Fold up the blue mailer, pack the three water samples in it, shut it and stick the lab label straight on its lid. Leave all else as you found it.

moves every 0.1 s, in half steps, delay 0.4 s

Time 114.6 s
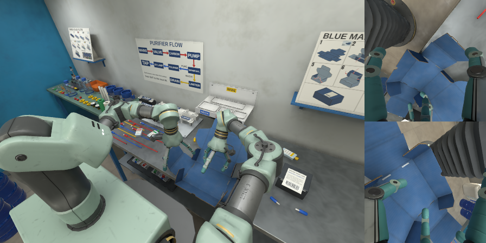C536 R521656375472587459404476513129t500450646i598557627m454527647e550593331 L477645387500600500445500584142t500591642i579455642m420455643e413595414

hold
hold
Lt500501499i510494493m508504503
Lt500495502i514491489m508504504
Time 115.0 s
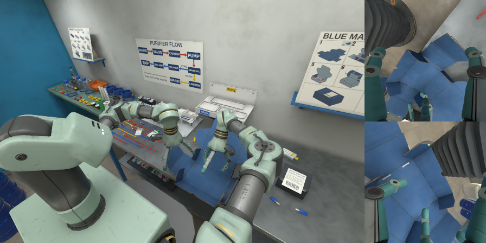C536 R521657376472587459404476513129t500450646i598557627m454527647e550593331 L477645387500600500445500584142t500591642i579455642m420455643e413595414

Lt500493503i514492488m516509507
Lt500477510i512493489m516509506
Lt500477509m516509506
Lt500481507m517510504
Lm516509503
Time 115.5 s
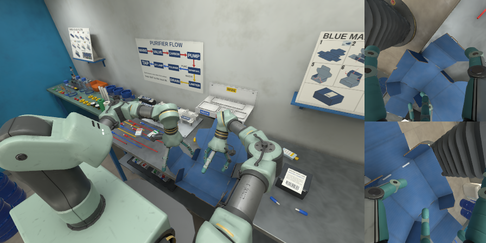C536 R522657376472587459404476513129t500450646i598557627m454527647e550593331 L477645387500600499445500584142t500590643i588449635m427458645e413595414

Lt500496500m512507501
Lt500497500m509505500
Lt500496500m506504499
Lt500493501m506503499
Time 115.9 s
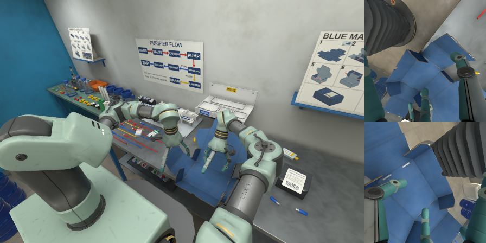C536 R522657376472587459404476513129t500450646i598557627m454527647e550593331 L477645387500600500445500584142t500566652i597444627m446469652e413595414

Lt500493501m505503499
Lt500493500m505503498
Lm505503498
R498504494 Lt500496499m505503498
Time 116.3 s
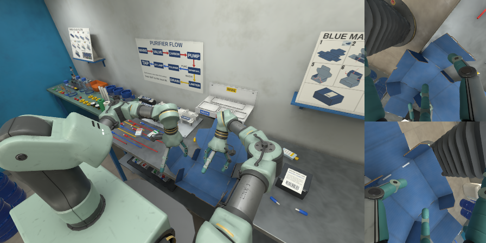C536 R522657376472587459404476513129t500450646i598557627m454527647e550593331 L477645387500600500445500584133t500561653i598444627m457476652e413595414

R496542491 Lt500495499m505503498
R495588486500498500500 Lt500495499m505503498
R495624482 Lt500494499m505503498
R494636480 Lt500494499m503502498
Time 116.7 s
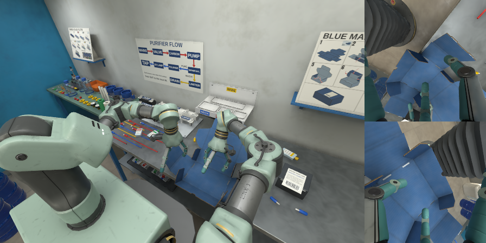C536 R522657376472587459404476513129t500450646i598557627m454527647e550593331 L477645387500600500445500584123t500554653i598444627m463479651e413595414

R496614483501498502500 Lt500494498
R496586488 Lt500495498
R497560492 Lt500495498
R498546494 Lt500494498
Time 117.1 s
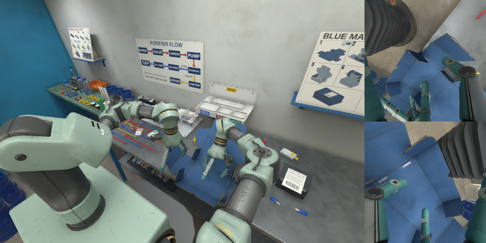C536 R521670374472587458404476513129t500450646i598557627m454527647e550600331 L477645387500600500445500584114t500547652i598444627m469482648e413595414

R498530497 Lt500494498
Rt500501499m496499501 Lt500495498
Rt500504498m493497501
Rt500505498m491494502 Lt500499499
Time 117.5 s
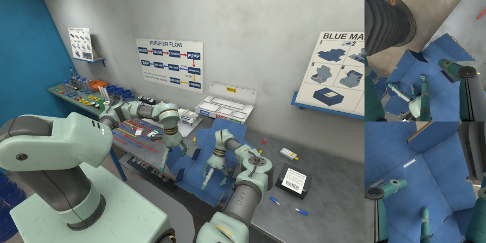C536 R521683373472587458404475512128t500450646i598556627m455527646e548610330 L477645387500600500445500584108t500540649i598444627m470483647e413595414

Rt500506498m490491502
Rm490492502
Rt500501500m487493501 Lt500511500m489493500
Rt500495503m485494501 Lt500520500m487492501
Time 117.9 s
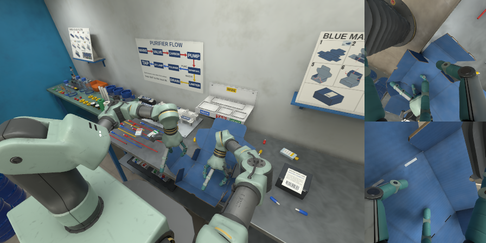C536 R521684373472587460404475512125t500453643i598556627m458529645e547611331 L477645387500600500445500584104t500534647i598444627m470483647e413595414

Rt500492504m483495501 Lm487493500
Rt500486505m482496500 Lm489494500
Rt500483504m480497499 Lm493496499
R502520489t500480503m479498499
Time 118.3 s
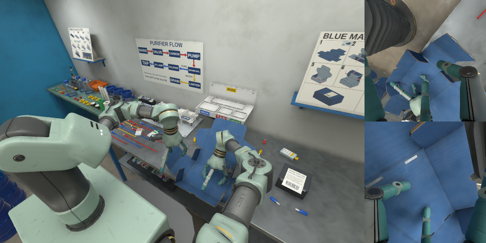C536 R520685374471587461404473511120t500458642i598556627m460527645e548611330 L477645387500600500445500584111t500539647i598444627m466481647e413595414

Rt500478501m479499498
Rt500479500m481499499 Lt500498500
Rt500480498m484500499 Lt500497499
Lt500496499
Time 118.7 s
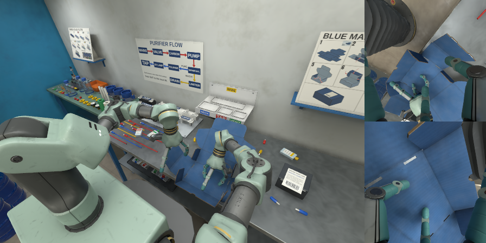C536 R520684374472587460404474511124t500454645i598556627m456525645e547611331 L477645387500600500445500584130t500554647i598444627m454474647e413595414

hold
Lt500498499
hold
hold
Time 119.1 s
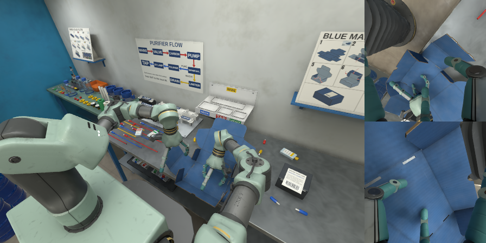C536 R520684374472587460404475511128t500449645i598556627m453524644e547611331 L477645387500600500445500584130t500552646i598444627m453473647e413595414

hold
Lt500501500
L504498499
L507498500
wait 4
R506482491
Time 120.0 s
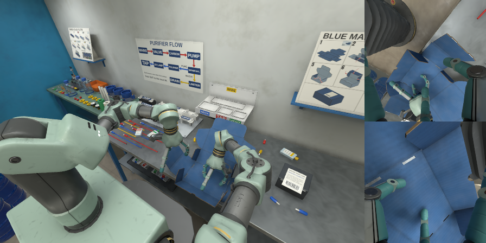C536 R520684373472587460404474512129t500448643i598556627m453524644e547611331 L477645387500600500445500584129t500550645i598444627m453473647e413595414

R508440490496500498500
R506398491499500496500
R499366491504500495500t500497500m509504503
R495354489512500492500m513503503 L495496493
R492372488513500491500
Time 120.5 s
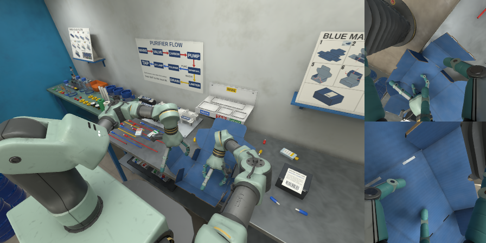C536 R520684373472587460404475511132t500445644i598556627m452525644e547611331 L477645387500600500445500584129t500550645i598444627m453473647e413595414

R496414491
hold
hold
hold
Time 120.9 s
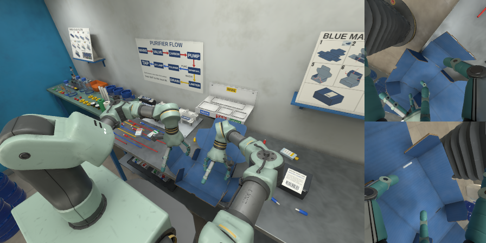C536 R521667373475589461403477511142t500433644i598556627m448527646e553600328 L478645388500600499445500584129t500550645i598444627m453473647e413595414

hold
hold
R498488494502500499500 L498496494
R502474489505500497500 L501496494
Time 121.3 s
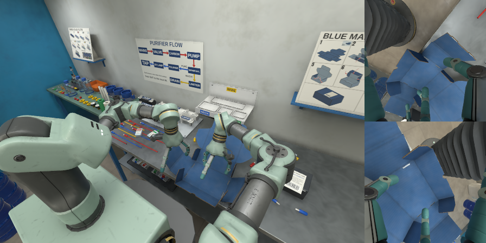C536 R520657372477591465403480510140t500433644i598556627m453527647e556593326 L478645387500600500445500584129t500550645i598444627m453473647e413595414

R528452466515500490500 L513494505493504505500
R555434438526500482500 L527492518487508509500
R572428407535504476500 L538490527479512512500
R573434384541508472500 L543490531476514514500
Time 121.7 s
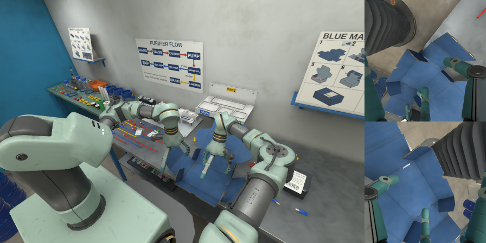C536 R520657372477591465403479510140t500433644i598556627m453527647e556592326 L478645387500600499445500584129t500550645i598444627m453473647e413595414

R554458363543518470500 L547488533474516515500
R528480357540524470500 L549494529474514515500
R509496389530522480500 L567516505471510518500
R498498433 L586544477466506521500
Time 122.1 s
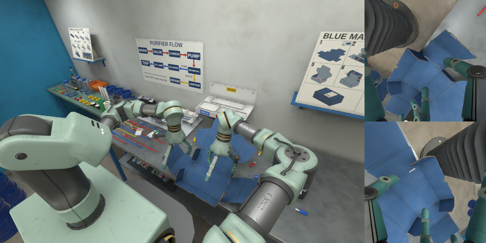C536 R527649366484596475401486509140t500433644i598556627m453527647e565586316 L480644390496600494448503585129t500550645i598444627m453473647e416593413

L599568454464502522500
L602586444464500522500
R498500497 L581606449471500518500
L554624458481500511500
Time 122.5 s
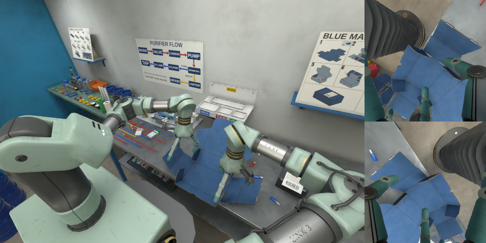C536 R534644348497600496401498516140t500433644i598556627m453527647e578584292 L487643393488598482453510588129t500550645i598444627m453473647e426591411

L523640470
L502642479
L494618487
L493588493
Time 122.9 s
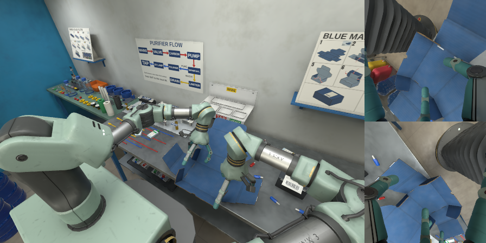C536 R534644343500600501402500520140t500433644i598556627m453527647e579584289 L503656386474589462453522585129t500550645i598444627m453473647e448598403

L496562498
L496546498500500500500
L496530498
Lt500499500m496501501
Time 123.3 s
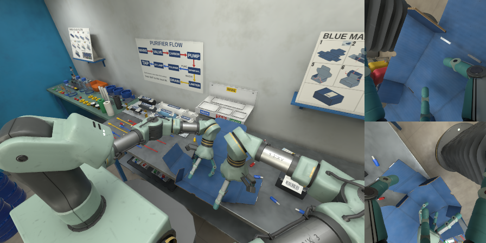C536 R534644343500600501402500520140t500433644i598556627m453527647e579584289 L507675382472587458452525584129t500550645i598444627m453473647e454611397

Lt500497500m494504502
Lt500495499m493507502
Lt500493498m492510502
Lt500493498m492510502
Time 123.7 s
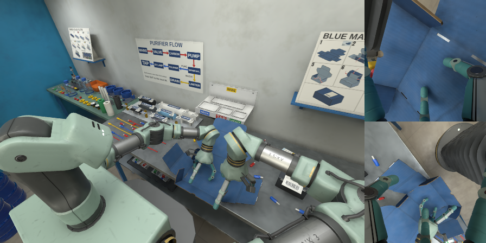C536 R534644342500600501402500520140t500433644i598556627m453527647e579584289 L507684382473587458451525584127t500549645i598444627m456471646e454615395

Lt500497499m490509502
Lt500505502m488508502
R496496501 L487518495t500509503m486506501
R496496501499500498500 Lt500509503m484505500
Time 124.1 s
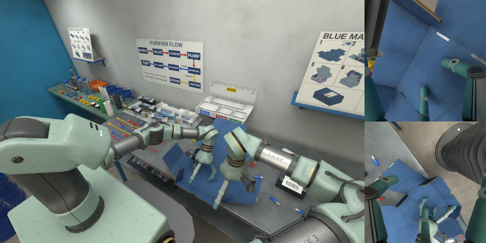C536 R534644343500600501402500520140t500433644i598556627m453527647e579584289 L507684382475587458452526584122t500544643i598444627m458472646e454616395

Lt500514504m482504500
Lt500518503m480503499
Lt500521503m479502499
Lt500523501m478501498
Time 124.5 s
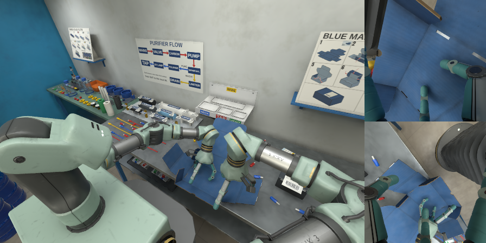C536 R534644342500600501402500520140t500433644i598556627m453527647e579584289 L508684382476587458453527584120t500543643i598444627m459474646e454616395

Lt500521499
Lt500518498m482499499
Rt500523502m514492500
hold
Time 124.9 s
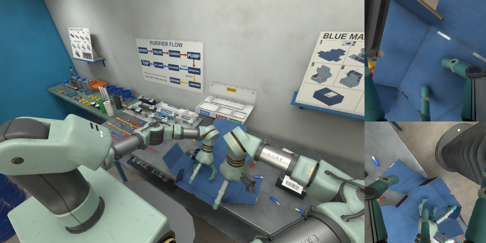C536 R534644342500600500402500520140t500433644i598556627m453527647e579584289 L507684381474587459453526584125t500547645i598444627m455475645e455615395

Rt500523501m514492499
Rt500521498m509495499
Rt500517498
Rt500511498
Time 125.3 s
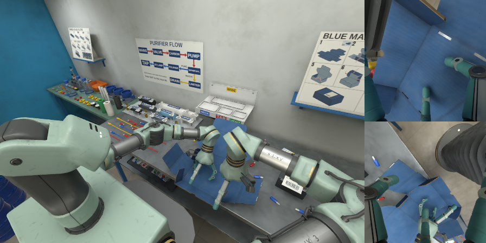C536 R534644342500600500402500520136t500437645i598556627m455526647e579584290 L507684381474587459453525584129t500553644i598444627m454476645e455615395

Rt500503500
Rt500499501
Rt500497502
Rt500496502
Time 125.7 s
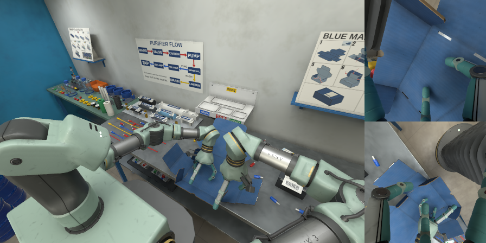C536 R534644342500600500402500520105t500467645i598556627m469518646e579584290 L507684381474587459452526584129t500553643i598444627m454476645e455616395

hold
hold
hold
hold
R499500506
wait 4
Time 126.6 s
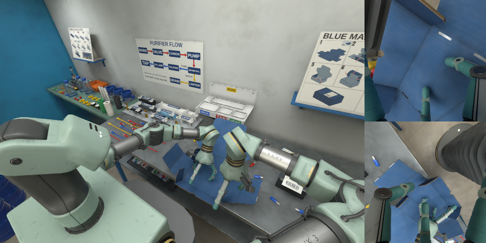C536 R534644342500600500402500520105t500466647i598556627m470517646e579584289 L507684381474587459452526584129t500553643i598444627m454476645e455616395

R483522507501500502500
R470548513
R467572513
R475580513
R485562506
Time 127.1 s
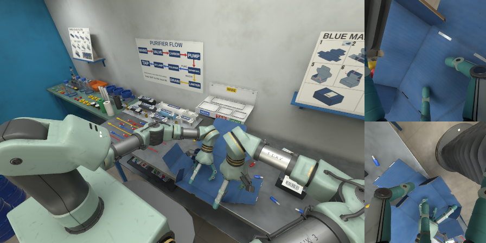C536 R534644343500600500402500520105t500466647i598556627m470517646e579584290 L507684381474587459452526584129t500553643i598444627m454475645e455616395

R492536503
hold
hold
hold
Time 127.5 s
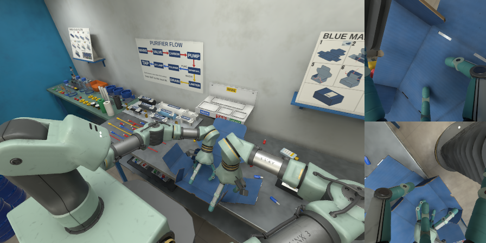C536 R530652344500600500402500520105t500466647i598556627m470517646e578591293 L507684381474587459452526584129t500553643i598444627m454475645e455616395

hold
R498522501
R498542501
R498562501
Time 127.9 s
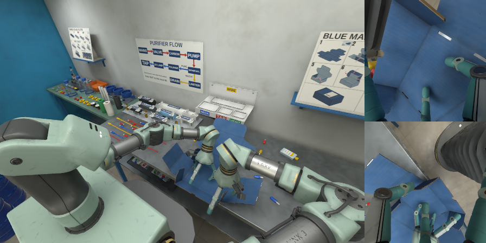C536 R529658345500600501402499520105t500466647i598556627m470517646e577594294 L507684381474587459452526584129t500553643i598444627m454475645e455616395

R498564504
R498548501
R498528501
hold
hold
